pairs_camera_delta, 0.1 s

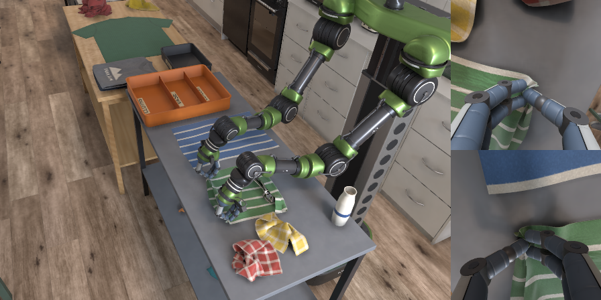R -73 102 1507, -5 75 66, 92 -23 33, 0, tips 0 -6 141, 12 7 144, -12 6 144. L 8 242 1325, -6 75 65, -85 31 -42, 0, tips 0 5 142, 12 -7 145, -12 -6 145. Base. Camera 1083, 5 -75 -65

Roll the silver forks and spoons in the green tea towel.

R: position x=+0 y=+2 z=+1 thumb thumb_x=+0 thumb_y=+18 thumb_z=-10 index index_x=+0 index_y=-17 index_z=-8 middle middle_x=+0 middle_y=-14 middle_z=-7 | L: position x=+0 y=+0 z=+0 rotation rx=+0.0 ry=+0.1 rz=+0.1 thumb thumb_x=+0 thumb_y=-20 thumb_z=-13 index index_x=+0 index_y=+19 index_z=-10 middle middle_x=+0 middle_y=+17 middle_z=-8 | base forward=+0 left=+0 turn_left=+0.0
